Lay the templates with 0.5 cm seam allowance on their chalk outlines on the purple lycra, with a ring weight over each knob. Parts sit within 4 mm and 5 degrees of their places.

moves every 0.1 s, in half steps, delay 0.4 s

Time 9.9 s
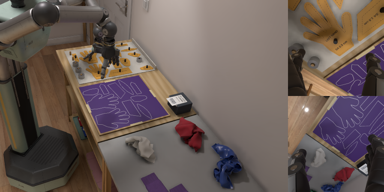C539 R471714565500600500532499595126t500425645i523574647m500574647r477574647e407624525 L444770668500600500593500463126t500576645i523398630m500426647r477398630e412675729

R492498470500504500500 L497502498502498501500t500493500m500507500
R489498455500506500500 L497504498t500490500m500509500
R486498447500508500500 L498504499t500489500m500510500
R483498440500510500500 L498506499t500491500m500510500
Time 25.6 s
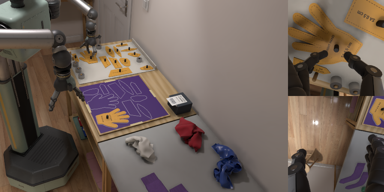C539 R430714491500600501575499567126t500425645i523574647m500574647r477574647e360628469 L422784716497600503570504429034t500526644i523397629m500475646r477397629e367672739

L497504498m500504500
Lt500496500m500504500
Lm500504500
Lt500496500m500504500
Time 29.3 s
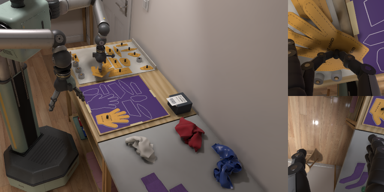C539 R430714491500600501575500567126t500425645i523574647m500574647r477574647e360628469 L449777653500600504499504400008t500514644i523411640m500489646r477411640e431676717

L503498376498544499500
L502498375498542499500
L500502378498538499500
L501508388498532499500
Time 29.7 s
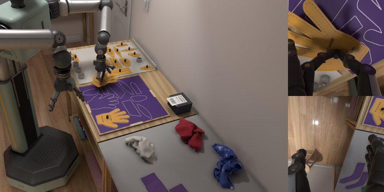C539 R430714491500600501575500567126t500425645i523574647m500574647r477574647e360628469 L453777625501600505462505408008t500514644i523411640m500489646r477411640e451675691

L501516404500524500500
L500526438500514500500
L499530469
L499520490
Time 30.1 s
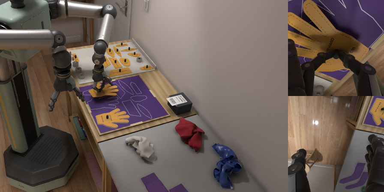C539 R430714491500600501575499567126t500425645i523574647m500574647r477574647e360628469 L454778597503600504435504424008t500514644i523411640m500489646r477411640e459675663

hold
hold
L499498502
L499500502499500497500
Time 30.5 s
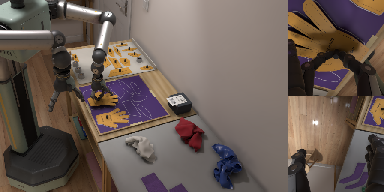C539 R430714491500600501575499567126t500425645i523574647m500574647r477574647e359628469 L455784585502600504429505430008t500514644i523411640m500489646r477411640e460679647

L499506502501500494500
L496512503505500491500
L496516503505502491500
L498518503
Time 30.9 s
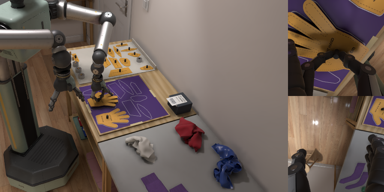C539 R430714491500600501575499567126t500425645i523574647m500574647r477574647e359628469 L455784585503600503429505430008t500514644i523411640m500489646r477411640e459680647

L499512502
L499506502
hold
hold
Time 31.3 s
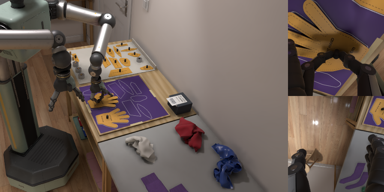C539 R430714491500600501575499567126t500425645i523574647m500574647r477574647e359628469 L455787585508599506429510431008t500514644i523411640m500489646r477411640e459681644

Lt500492497m500514494
L499500502t500497499m500505498
Lt500501500m500499500
hold
Lt500501500
Lt500501500m500500499
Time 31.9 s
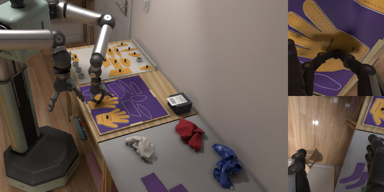C539 R430714491500600501575499567126t500425645i523574647m500574647r477574647e360628469 L455789585508599506429510431009t500515644i523411640m500488646r477411640e459682644

Lt500503500m500498500
Lt500504500m500497500
Lt500503500
Lt500501500i500494496m500497500r500494496
Li500491493r500491493
Li500493494r500493495
hold
Li500495496r500496497
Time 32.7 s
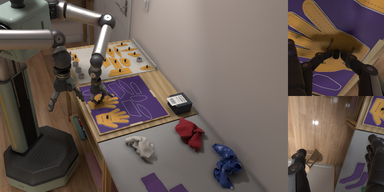C539 R430714491500600501575499567126t500425645i523574647m500574647r477574647e360628469 L455789585508599506429510431017t500519644i523411640m500484646r477411640e459683644

Lt500500501i500489491r500496496
Lr500496496
Li500493494
L497498505t500501500r500494494
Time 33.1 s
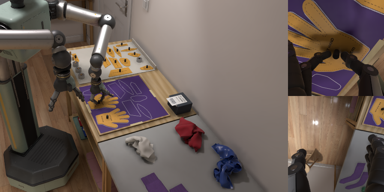C539 R430714491500600501575499567126t500425645i523574647m500574647r477574647e360628469 L455789585508599506429510431019t500519644i523407637m500482646r477405636e459683644

hold
L500500504
hold
hold
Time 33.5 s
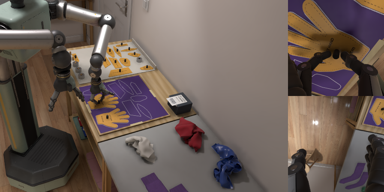C539 R430714491500600501575499567126t500425645i523574647m500574647r477574647e360628469 L455789585508599506429510431019t500519645i523398630m500482646r477404635e459683644

L498482503t500502500m500498500
L497466505t500506500m500494500
L497454517500498500500t500507500m500493500e504462509
L498452536500494500500t500505500e505442524
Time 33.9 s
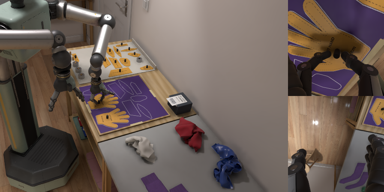C539 R430714491500600501575499567126t500425645i523574647m500574647r477574647e360628469 L455789585508599506429510431020t500520645i523397629m500482646r477403634e459683644

L497462571500486500500e503454559
L495476603499476502500e499478596
L496488622499470502500e491492614
L496496626499466502500e480496617
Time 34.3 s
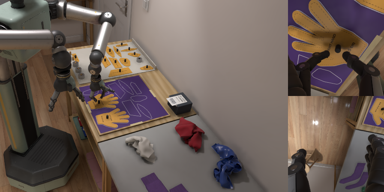C539 R430714491500600501575499567126t500425645i523574647m500574647r477574647e359628469 L454783587509599506429510430029t500524645i523397629m500478646r477402634e460678646

L494498625499464502500
L495498623499462502500
L495498623499458502500
L495498623500458500500
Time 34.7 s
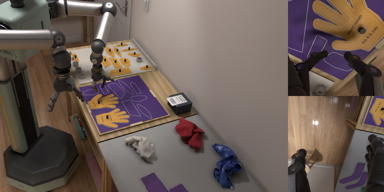C539 R430714491500600501575499567126t500425645i523574647m500574647r477574647e360627469 L454777607507600507441510420034t500527645i523397629m500475646r477402634e459671665

L494498625500458500500
L495498623499458502500
L495500623499456502500
L494500625500456500500
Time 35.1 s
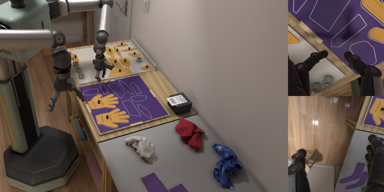C539 R430714491500600501575499567126t500425645i523574647m500574647r477574647e360628469 L453777634504600507467508406034t500527645i523397629m500475646r477402634e449671693

L494498625500460500500
L496498622498462499500
L496498622498464499500
L493500622500468500500
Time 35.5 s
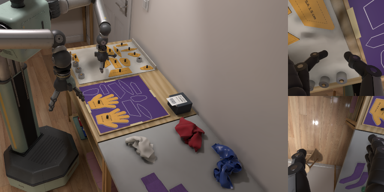C539 R430714491500600501575499567126t500425645i523574647m500574647r477574647e360628469 L452777662501600506500506400034t500527645i523397629m500475646r477402634e429672718

L495506612500472500500
L496514597500478500500e447512514
L496522564501488498500
L497526537
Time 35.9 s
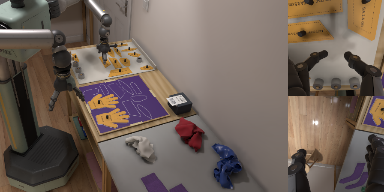C539 R430713491500600501575499567126t500425645i523574647m500574647r477574647e360628469 L451777689499600504529505404034t500527645i523397629m500475646r477402634e405675733

L497516517
hold
hold
L498498499500498500500
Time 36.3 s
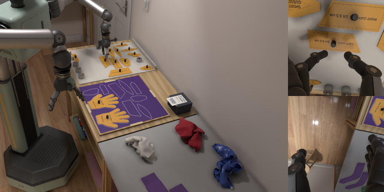C539 R430713491500600501575499567126t500425645i523574647m500574647r477574647e360628469 L450780710498600503544504410034t500527645i523397629m500475646r477402634e392677737

L498498499
hold
hold
hold
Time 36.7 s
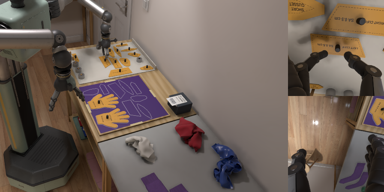C539 R430714491500600501575500567126t500425645i523574647m500574647r477574647e360628469 L450782712499600504544504411034t500527645i523397629m500475646r477402634e392677737

L497498496
hold
L497496496
hold
hold
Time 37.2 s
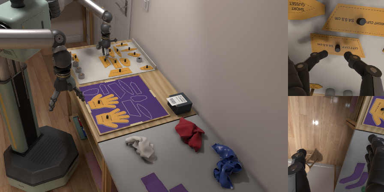C539 R430714491500600501575500567126t500425645i523574647m500574647r477574647e360628469 L450783712498600504545504411034t500527645i523397629m500475646r477402634e392677737

hold
L497512501t500496500m500503500
L497524501500502500500t500495500m500505500
L498526499t500495500
L498526499t500495500m500505500
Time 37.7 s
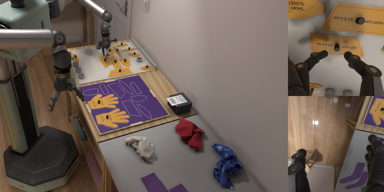C539 R430714491500600501575500567126t500425645i523574647m500574647r477574647e360628469 L450782712498600504545504411034t500527645i523397629m500475646r477402634e392677737

L498518499t500495500m500505500
L498510499t500495500m500505500
Lt500495500m500505500
L497500498500500500500t500495500m500505500
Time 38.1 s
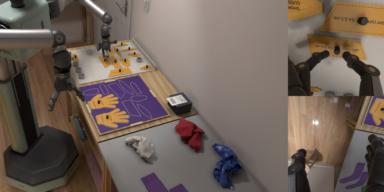C539 R430714491500600501575500567126t500425645i523574647m500574647r477574647e360628469 L450787712498600504544504410026t500523645i523397629m500479646r477402634e394677736

Lt500495500m500505500
Lt500495500m500505500
Lt500496498i500501500m500506497r500496496
Lt500492496i500504503m500514494r500499499
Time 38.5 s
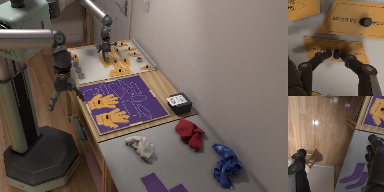C539 R430714491500600501575500567126t500425645i523574647m500574647r477574647e360628469 L450790712498600504544504411016t500517645i523397629m500484646r477402634e396677736

Lt500488494i500506505m500519490r500502502
Li500506505m500518491r500504503
Lt500488495i500506505m500519491r500505503
Li500506505m500519492r500505503
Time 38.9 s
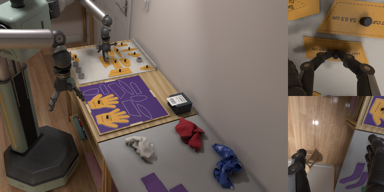C539 R430714491500600501575499567126t500425645i523574647m500574647r477574647e360628469 L450790712498600504544504411010t500514645i523399630m500487647r477403634e396677736

L498494499i500507505r500506504
L498480499i500507504r500507504
L498464499
L498456495i500505503r500505503
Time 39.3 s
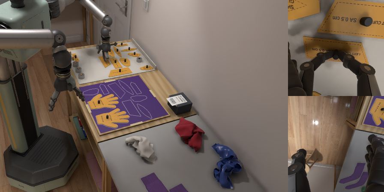C539 R430714491500600501575500567126t500425645i523574647m500574647r477574647e360628469 L450790712498600504544504411008t500514644i523405636m500488646r477408638e396677736

L503454486i500507504r500505503
L514458455500498500500
L524466424502496501500
L534480400502494501500
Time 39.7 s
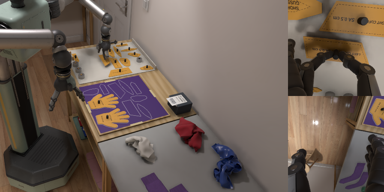C539 R430714491500600501575500567126t500425645i523574647m500574647r477574647e360628469 L450785712498600504544504411008t500514644i523413641m500488646r477416642e394676736

L540490385500492500500
L540496380499492502500
L536498383499492502500
L536498383500492500500e604488430
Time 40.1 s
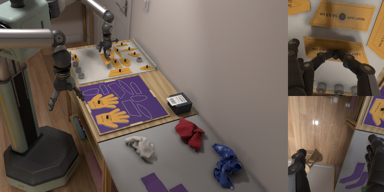C539 R430713491500600501575500567126t500425645i523574647m500574647r477574647e360628469 L454777700498600504546505411008t500514644i523419644m500488646r477420645e399676735

L539498382500490500500e600488416
L541496383498490499500
L539498382498492499500
L538500384500492500500
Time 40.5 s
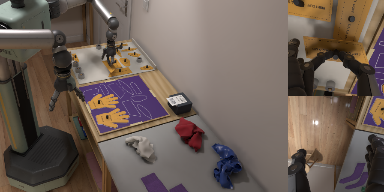C539 R430714491500600501575500567126t500425645i523574647m500574647r477574647e360628469 L463777674497600504552505415008t500514644i523420644m500488646r477420645e421674724

L538502384500492500500
L534508395500494500500
L529516411499496497500
L519526442
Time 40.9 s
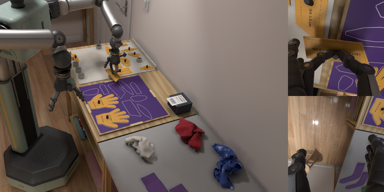C539 R430714491500600501575499567126t500425645i523574647m500574647r477574647e360628469 L473777648497600504557505418008t500514644i523420644m500488646r477420645e441672705

L509532471498498499500e514514459
L503520490
hold
hold
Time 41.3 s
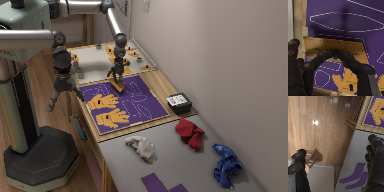C539 R430714491500600501575499567126t500425645i523574647m500574647r477574647e360628469 L480780626497600504561505421008t500514644i523420644m500488646r477420645e454675684

hold
hold
hold
L498498503
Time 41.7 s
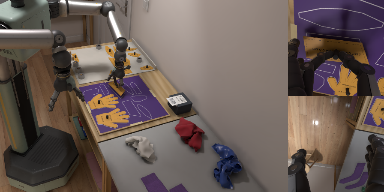C539 R430714491500600501575500567126t500425645i523574647m500574647r477574647e360627469 L481784624497600503561504421008t500514644i523420644m500488646r477420645e455677679

hold
hold
hold
L497506501
L496514503
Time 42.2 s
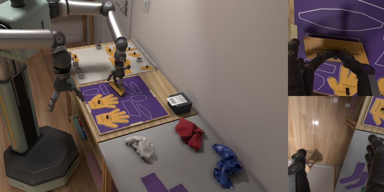C539 R430714491500600501575499567126t500425645i523574647m500574647r477574647e360627469 L481784624497600503561504421008t500514644i523420644m500488646r477420645e455676679

L496518503
L497518501
L497514501
L497508501
hold
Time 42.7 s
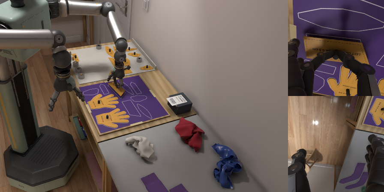C539 R430714491500600501575499567126t500425645i523574647m500574647r477574647e360627469 L481785624497600503561504421008t500514644i523420644m500488646r477420645e455677679

hold
L499500502t500491497i500501500m500515494
Lt500497499m500505498
Lt500501500i500499500m500499500
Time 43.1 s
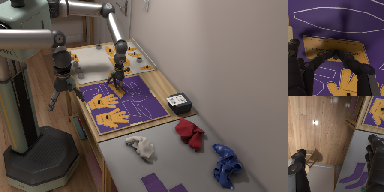C539 R430714491500600501575499567126t500425645i523574647m500574647r477574647e360627469 L481789624497600503561504421008t500514644i523420644m500488646r477420645e455679679

Li500499500
Lt500501500
Lt500501500m500499500
Lt500503500m500497500
Lt500504500m500497500
Lt500503500i500497499r500497499
Li500489493r500488493
Li500489493m500499500r500488493
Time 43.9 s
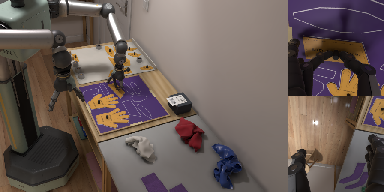C539 R430714491500600501575499567126t500425645i523574647m500574647r477574647e360627469 L481789624497600503561504421013t500516645i523419644m500485647r477420645e455679679

Li500485489r500485489
hold
Li500491493r500493494
Li500495495r500493494
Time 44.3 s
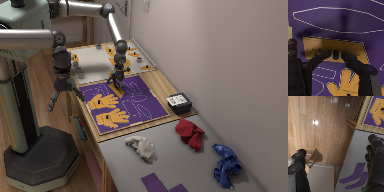C539 R430714491500600501575499567126t500425645i523574647m500574647r477574647e360627469 L481789624497600503561504421019t500519645i523413641m500483647r477413641e455679679

L497496501t500502500i500497497m500498500r500493494
L497482501t500505500m500495500
L498464503t500507500m500493500r500497497
L498454515
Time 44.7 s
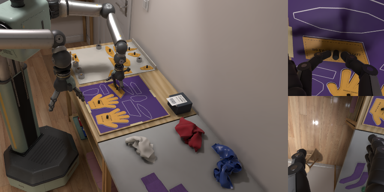C539 R430714491500600501575499567126t500425645i523574647m500574647r477574647e360627469 L481789624497600503561504421019t500519645i523400631m500482647r477404634e455679679

L494454536
L490464570
L487474605
L485486620
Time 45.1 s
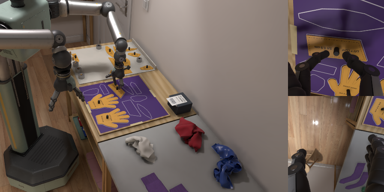C539 R430714491500600501575499567126t500425645i523574647m500574647r477574647e360627469 L481784625497600503561504421029t500524645i523398629m500477647r477398630e455677680

L484494626
L484498626
L483498624
L482498621
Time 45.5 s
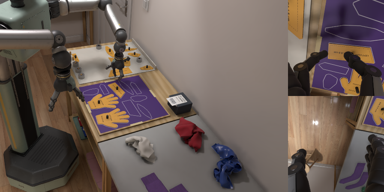C539 R430714491500600501575499567126t500425645i523574647m500574647r477574647e360627469 L479777642497600503562504421034t500526645i523398629m500475647r477398629e449673694

L483498624503498499500
L484498626
L484500622
L486506611
